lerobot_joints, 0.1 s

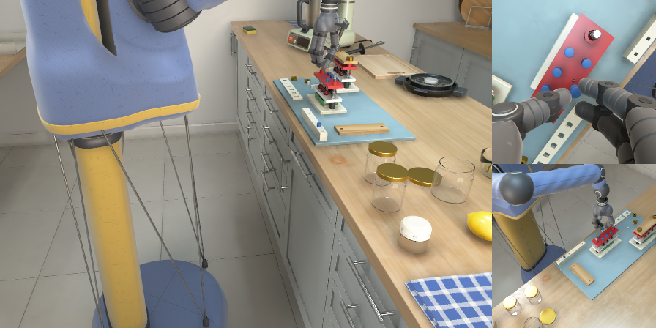R joints 117 19 -117 110 -66 18 -15, 698 -11 1098, 0 -1 -100, -97 -23 0, 5, tips 0 -14 176, 15 14 178, -15 12 177. Torso joints 777. Base. Camera -205 -1273 1518, 37 79 -48, 91 -42 0
{"j1.pos": 117.1, "j2.pos": 19.2, "j3.pos": -117.0, "j4.pos": 109.8, "j5.pos": -65.9, "j6.pos": 17.8, "j7.pos": -15.0, "grip.pos": 3, "thumb_x.pos": 0.0, "thumb_y.pos": -14.5, "thumb_z.pos": 176.0, "index_x.pos": 15.2, "index_y.pos": 14.1, "index_z.pos": 178.0, "middle_x.pos": -15.2, "middle_y.pos": 12.1, "middle_z.pos": 176.9, "t1.pos": 776.6, "forward.pos": 0.0, "left.pos": 0.0, "turn_left.pos": 0.0}

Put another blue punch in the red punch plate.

{"j1.pos": 117.0, "j2.pos": 19.4, "j3.pos": -117.0, "j4.pos": 110.3, "j5.pos": -65.7, "j6.pos": 17.2, "j7.pos": -14.6, "grip.pos": 1, "thumb_x.pos": 0.0, "thumb_y.pos": -11.6, "thumb_z.pos": 175.0, "index_x.pos": 15.2, "index_y.pos": 10.9, "index_z.pos": 176.9, "middle_x.pos": -15.2, "middle_y.pos": 12.2, "middle_z.pos": 176.9, "t1.pos": 776.6, "forward.pos": 0.0, "left.pos": 0.0, "turn_left.pos": 0.0}
